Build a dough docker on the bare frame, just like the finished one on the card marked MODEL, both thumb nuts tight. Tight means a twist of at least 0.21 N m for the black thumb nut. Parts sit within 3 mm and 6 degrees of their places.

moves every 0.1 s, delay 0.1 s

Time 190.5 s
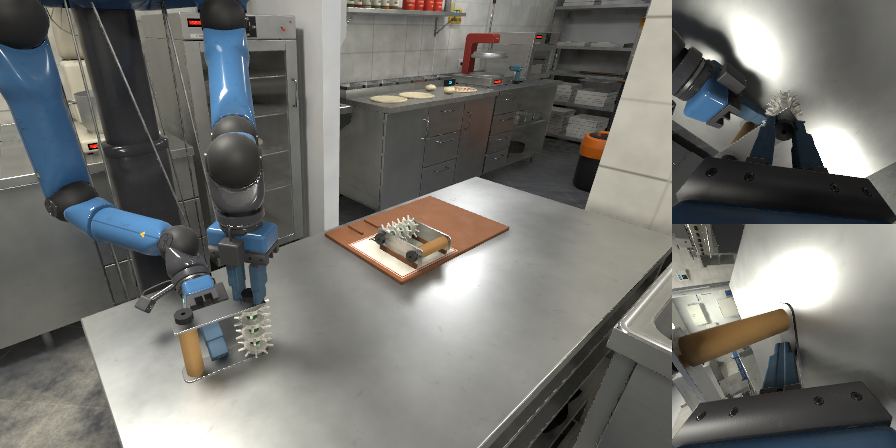C527 R451625371547552429471586543000e352587447 L464600379500600500594500465025e445554455

L501501498500556500500
L501501498500556500500
L501501498500556500500
L501501498500556500500
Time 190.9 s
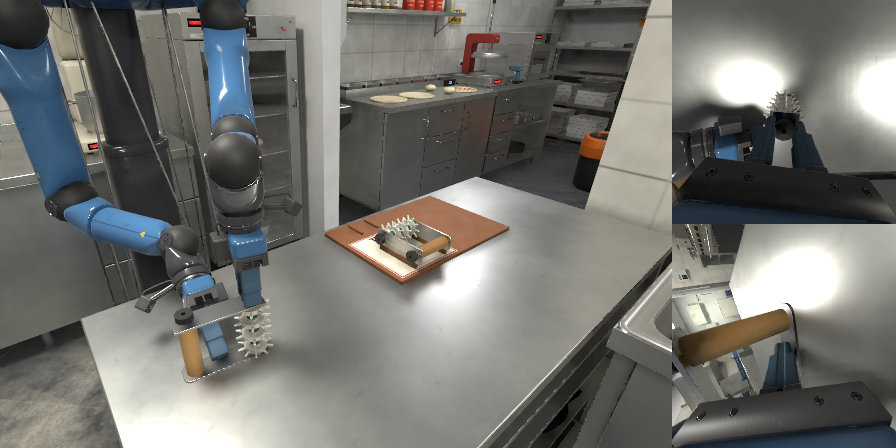C527 R451625371547552429472586543000e352587447 L464600379500600500535500406026e445554455

L501501498500557500500
L502501498500557500500
L502501498500557500500
L501501498500557500500
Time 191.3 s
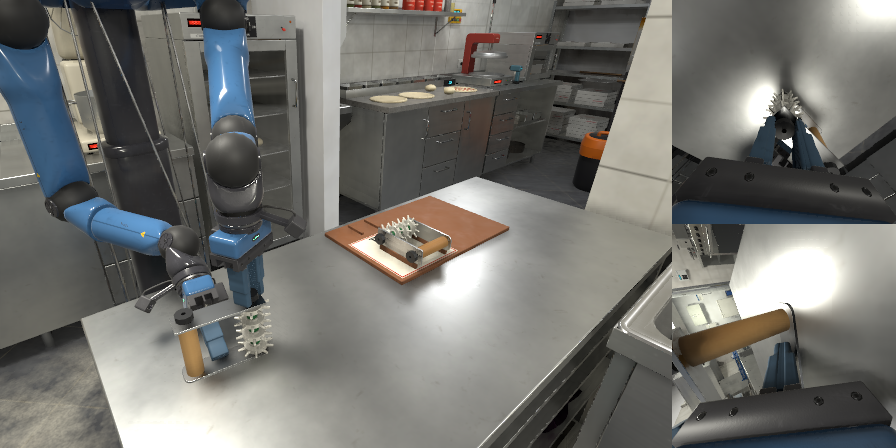C527 R451625371547552429472586543000e352587447 L464600379500600500452500412027e445554455

L501501499500544500500
L501501499500521500500
L501501498501505500494
hold
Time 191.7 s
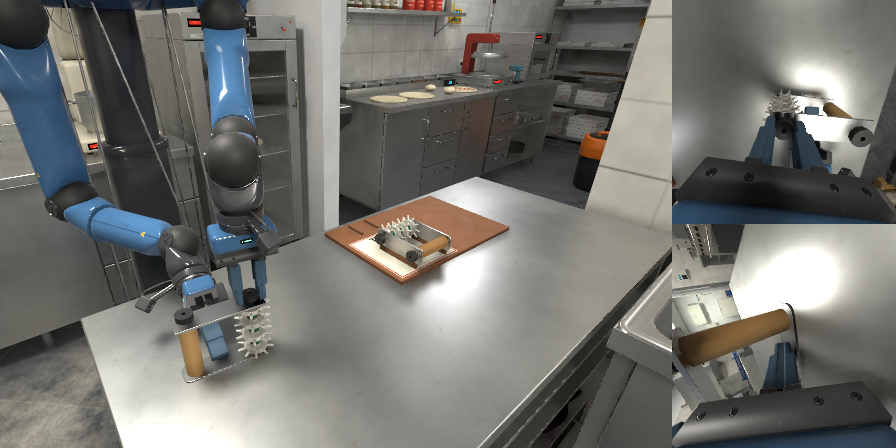C527 R451625371547552429472586543000e352587447 L464600379500600499410500455026e445554455

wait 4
L501501498500500500514
L501501498500500501511
hold
L501501498500499500500
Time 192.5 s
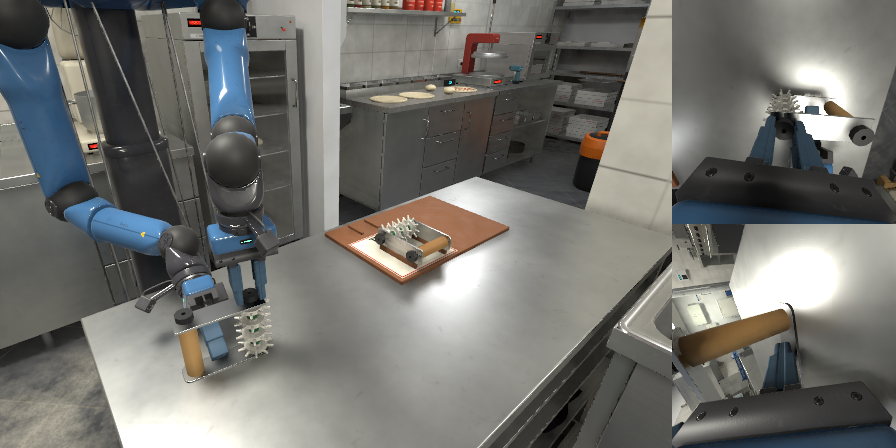C527 R451625371547552429472586543000e352587447 L464600379500600500410500456026e445554455

hold
hold
L501502499500488500500
L502502499500468500500
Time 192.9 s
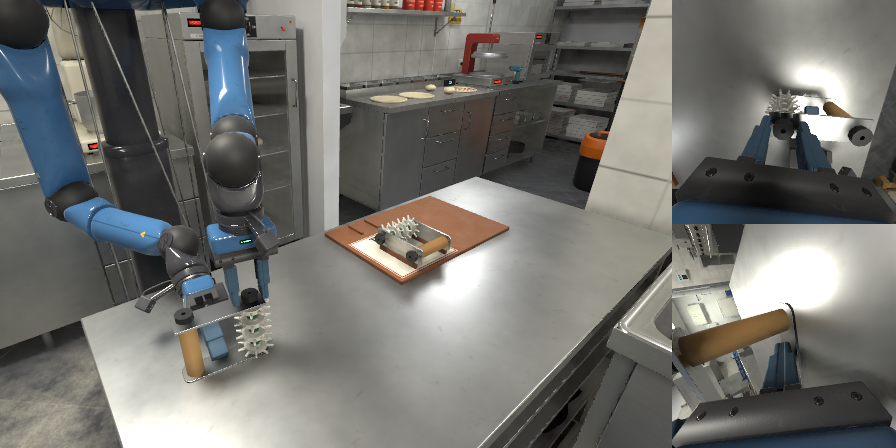C527 R451625371547552429472586543000e352587447 L464600379500600500410500456037e445554455

L502502498500454500500
L502501498500449501500
L501501498500461501500
L501501498500481500500
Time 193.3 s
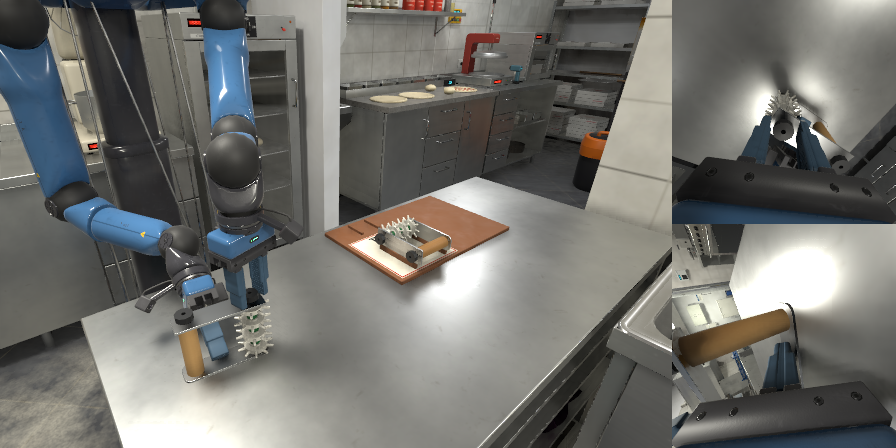C527 R451625371547552429472586543000e352587447 L464600379500600500444500417037e445554455

hold
hold
L502501499501501500485
hold
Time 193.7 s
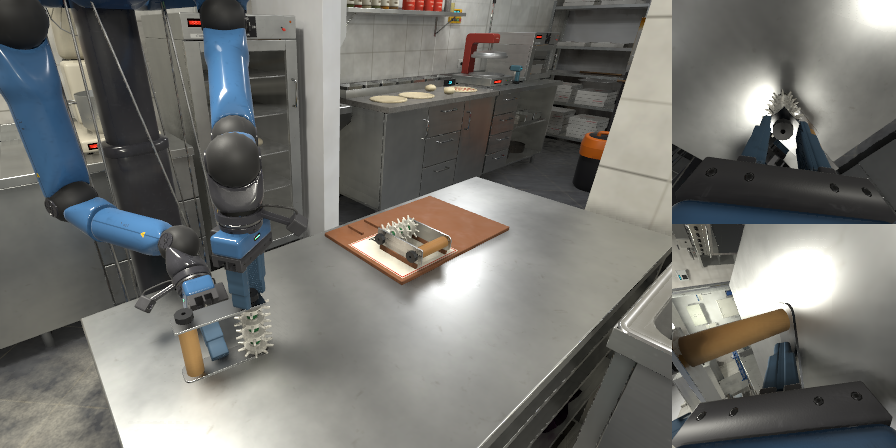C527 R451625371547552429472586543000e352587447 L464600379500600499468500405037e445554455

L501501499500500500500
hold
hold
hold
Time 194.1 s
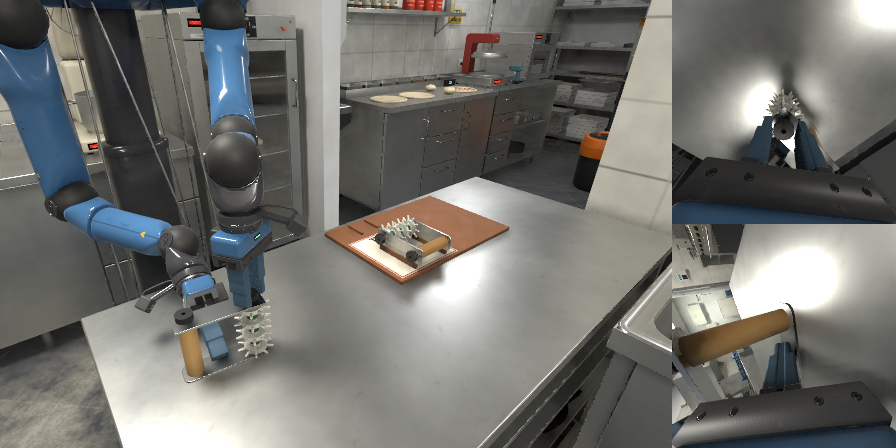C527 R451625371547552429472586543000e352587447 L464600379501600500468500405026e445554455

L501502498500503501493
L501502498500521501500
L501502498500536500500
L501502498500527500500
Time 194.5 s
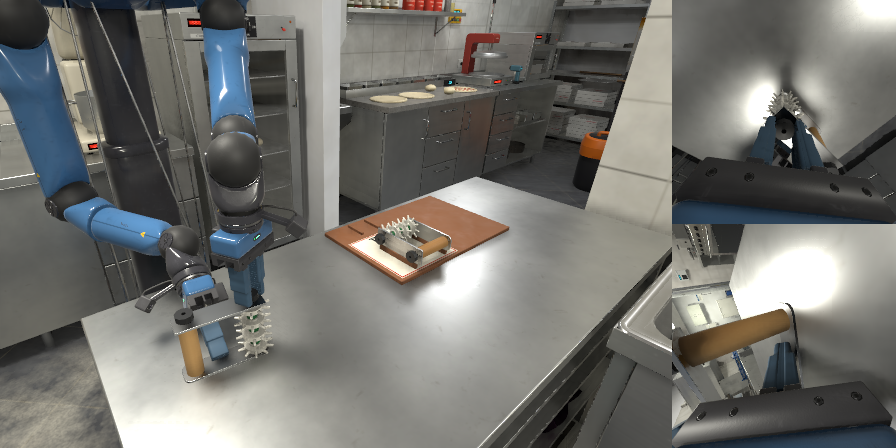C527 R451625371547552429472586543000e352587447 L464600379500600500456500410025e445554455

L501502498500511500500
L501501498500503500504
hold
hold
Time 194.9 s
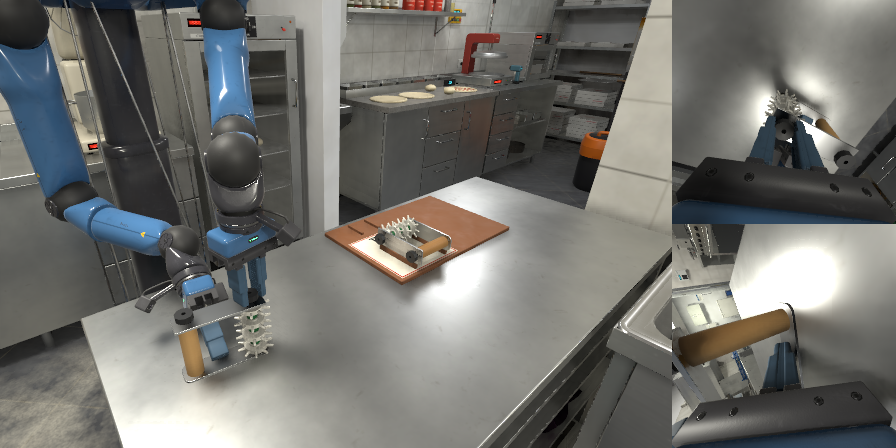C527 R451625371547552429472586543000e352587447 L464600379500600500437500422025e445554455

hold
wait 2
L501501498500508500500
L501501498500514500500
L501501498500510500500
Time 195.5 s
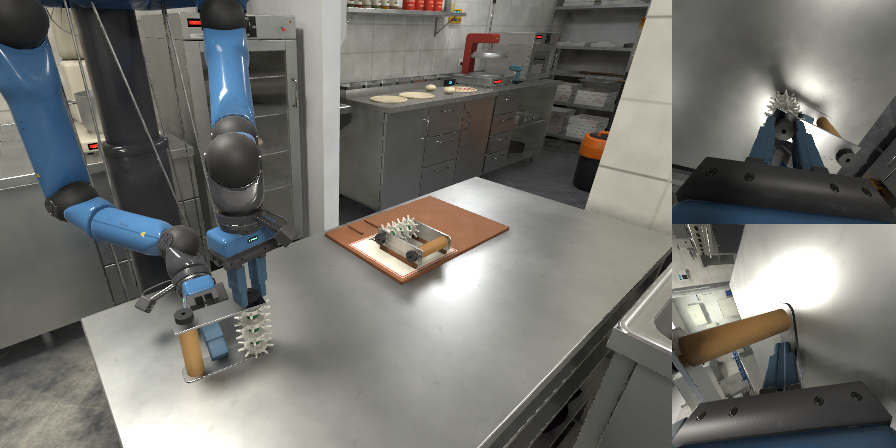C527 R451625371547552429472586543000e352587447 L464600379500600500432500427026e445554455

hold
hold
L501502498500502500515
L501502498500502500511
hold
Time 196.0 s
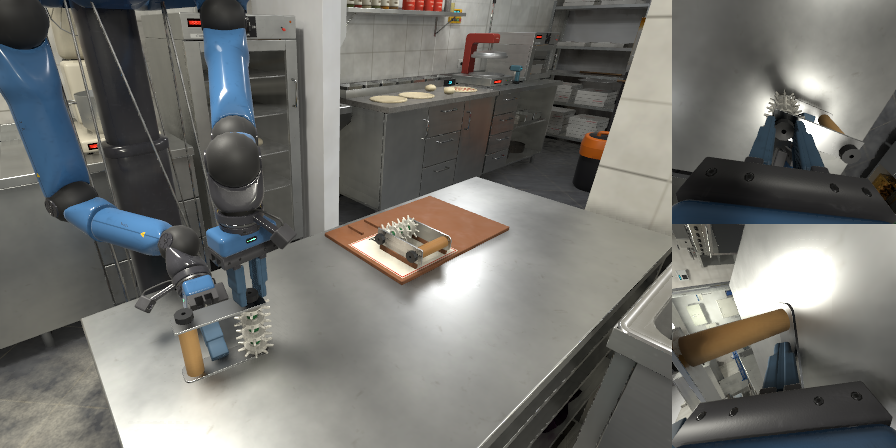C527 R451625371547552429472586543000e352587447 L464600379500600500428500431026e445554455

hold
hold
hold
R499509500 L502496499
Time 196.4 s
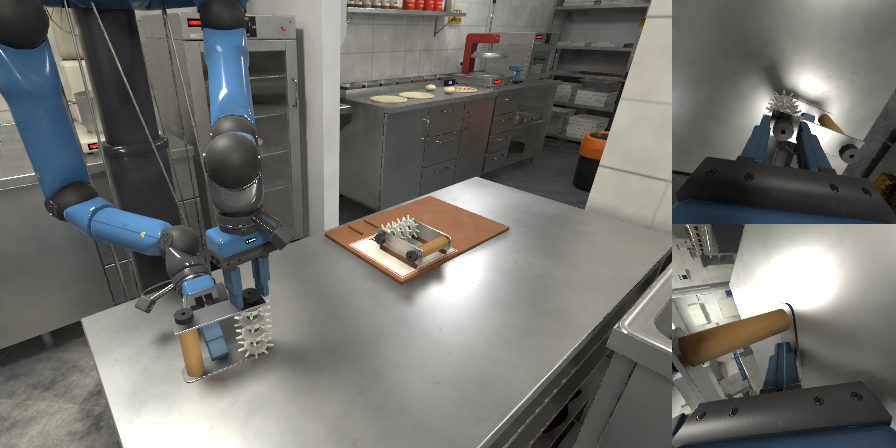C527 R451625371547552429472586543000e352587447 L464600379501600499427500432037e445554455

R499502500 L502488499
R497495504 L501479499496500499500
R494488509 L500471501488500498500
R488482519 L496472511484500497500
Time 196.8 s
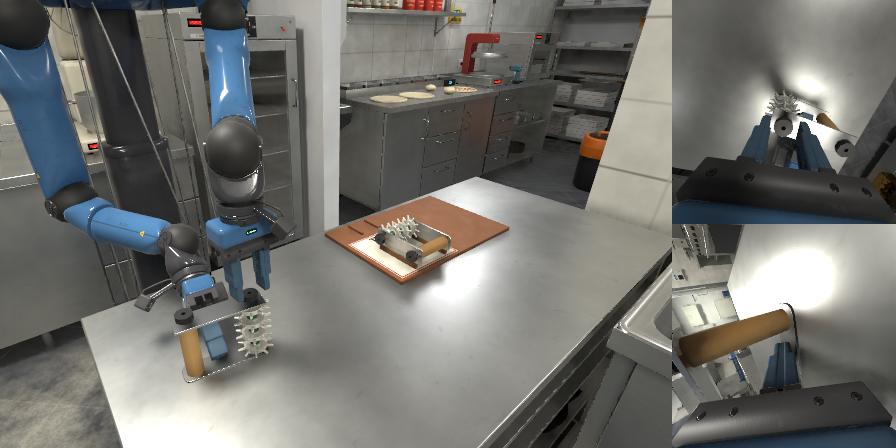C527 R451625372547554430470584545000e351588448 L465595378501600497427499432037e445555456

R480483531 L493478525484500496500
R477485538 L492483534484500496500
R475486539 L491487537483500496500
R477487535 L492490534484500496500
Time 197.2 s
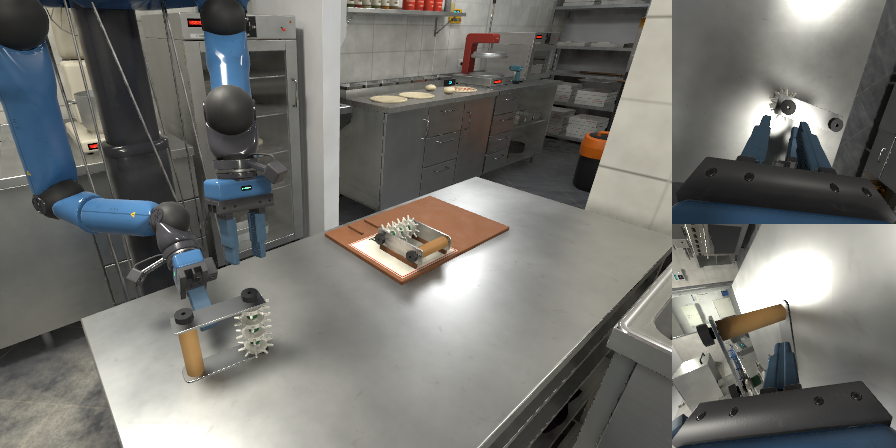C527 R443617384547554430470584545000e340587452 L462584387507596472426486434037e441569470

R484491526 L494493526488500497500
R491495515 L496496516493500499500
R496498506 L499499506
hold
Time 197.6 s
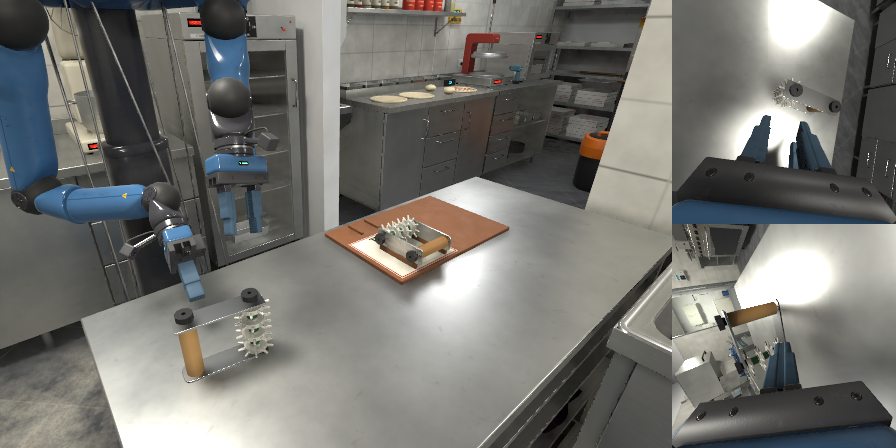C527 R435613395547554430470584545000e329585453 L459581399512588455425478437037e437579486

L500500500500500500500
hold
hold
hold
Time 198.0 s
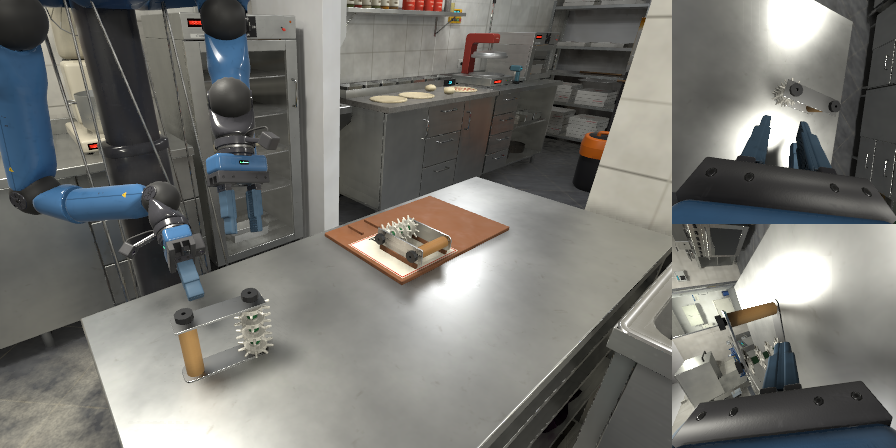C527 R435613395547554430470584545000e329585453 L459581399512588454425477437037e437579487

hold
L499500500
L499500501
hold
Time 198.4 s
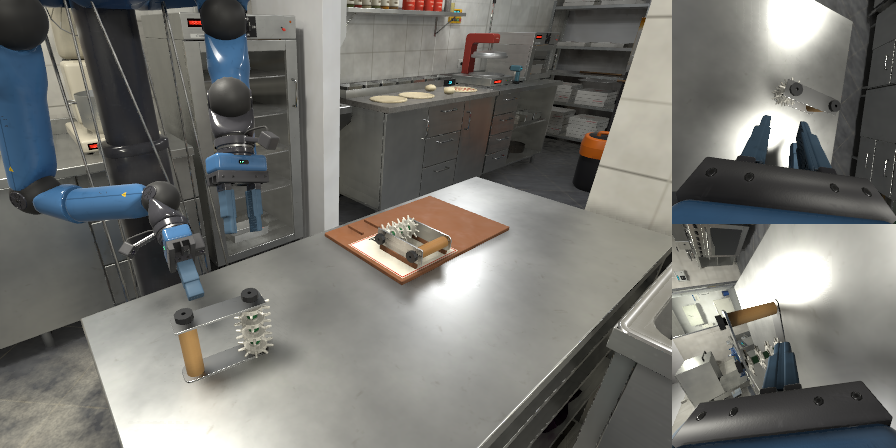C527 R435613396547554430470584545000e329585453 L459581400512588454425477437037e437579487

hold
R500500500500500500537
hold
hold
hold
